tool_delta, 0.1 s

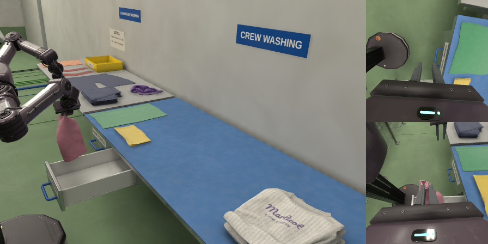R -573 571 1431, -43 64 63, 82 -2 58, 8. L -696 637 1782, 12 99 8, 83 -14 54, 25. Base. Camera 1629, 1 39 92, 100 -2 0

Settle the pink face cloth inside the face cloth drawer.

R500500500500500500498 L500500500500500500500 B500500500
